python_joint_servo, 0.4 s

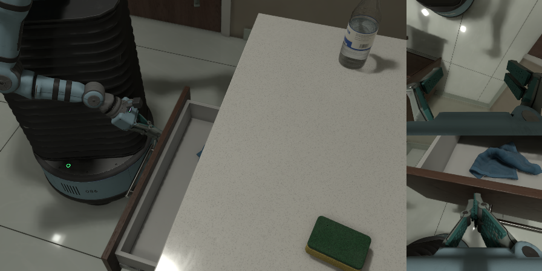R joints -30 12 101 -6 -26 -156, 299 -294 83, 71 -10 -70, -16 -99 -1, 0. L joints 34 0 81 0 -115 0, 454 212 229, 0 0 -100, 0 100 0, 120. Torso joints 219. Camera 422 -1152 1167, 2 61 -79, 100 -6 -2
right.servo_j([-0.528, 0.211, 1.761, -0.113, -0.459, -2.718])
right.gripper.move(0.000)
left.servo_j([0.589, 0.000, 1.419, 0.000, -2.008, 0.000])
left.gripper.move(0.120)
torso.move(0.219)

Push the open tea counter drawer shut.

right.servo_j([-0.271, 0.226, 1.572, -0.142, -0.502, -2.648])
left.servo_j([0.590, 0.000, 1.416, -0.001, -2.007, 0.000])
